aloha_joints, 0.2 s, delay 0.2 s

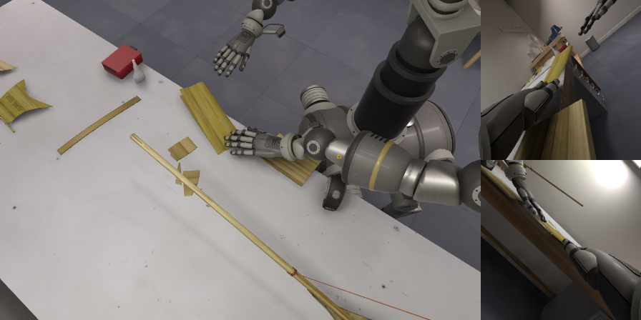R joints 18 47 -49 94 -82 11 118, 478 -148 731, 27 30 -91, 61 68 41, 23, tips 46 87 62, 22 118 85, 3 129 85, -15 122 82, -33 103 71. L joints 11 42 -46 102 -4 -24 41, 463 136 713, 25 -13 -96, -85 45 -28, 27, tips 47 -87 63, 23 -122 78, 3 -132 81, -15 -123 79, -34 -103 72. Torso joints 256. Camera 578 566 1466, -8 -48 -87, -99 14 1
[0.191, 0.725, -0.805, 1.775, -0.066, -0.423, 0.720, 0.34, 0.047, -0.087, 0.063, 0.023, -0.122, 0.078, 0.003, -0.132, 0.081, -0.015, -0.123, 0.079, -0.034, -0.103, 0.072, 0.309, 0.827, -0.847, 1.640, -1.432, 0.189, 2.051, 0.29, 0.046, 0.087, 0.062, 0.022, 0.118, 0.085, 0.003, 0.129, 0.085, -0.015, 0.122, 0.082, -0.033, 0.103, 0.071, 0.256]

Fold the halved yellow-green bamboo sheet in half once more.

[0.224, 0.734, -0.849, 1.765, -0.020, -0.455, 0.707, 0.14, 0.047, -0.087, 0.063, 0.024, -0.116, 0.086, 0.006, -0.115, 0.098, -0.013, -0.114, 0.089, -0.034, -0.103, 0.072, 0.313, 0.829, -0.850, 1.642, -1.436, 0.188, 2.058, 0.29, 0.046, 0.088, 0.062, 0.023, 0.120, 0.082, 0.003, 0.129, 0.085, -0.015, 0.121, 0.082, -0.033, 0.103, 0.071, 0.256]
